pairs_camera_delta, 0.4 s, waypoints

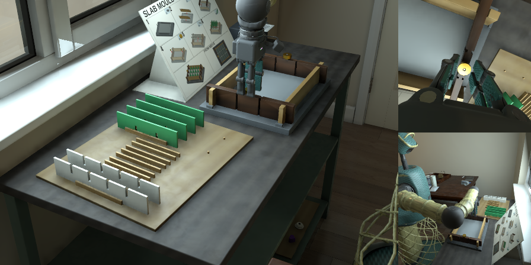R 140 -128 1463, 1 85 52, -48 46 -75, 33. Camera 754, 0 -85 -52

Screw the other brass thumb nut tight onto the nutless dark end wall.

position x=+0 y=+1 z=+1 rotation rx=-0.5 ry=-40.6 rz=-25.2 grip=-1
